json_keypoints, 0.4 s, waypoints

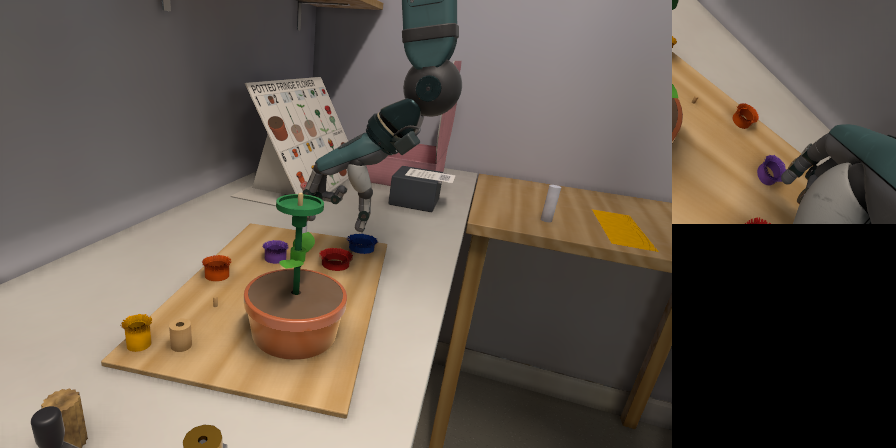R 442 195 885, 1 1 -100, 91 42 1, 44, tips 15 7 124, 15 87 126, 6 44 75. Camera 9 661 1130, 63 -68 -37, -71 -70 7
{"arm": {"points": [440.4, 193.9, 1005.2, 412.9, 181.3, 884.8, 470.7, 208.1, 885.6], "thumb": [15.4, 6.7, 124.5], "index": [14.8, 86.9, 125.5], "middle": [6.3, 43.7, 74.8]}}

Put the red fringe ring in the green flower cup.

{"arm": {"points": [454.8, 163.8, 980.4, 428.4, 153.5, 859.6, 487.7, 175.9, 861.4], "thumb": [14.6, 6.9, 124.3], "index": [14.7, 86.4, 125.8], "middle": [6.3, 43.7, 74.9]}}
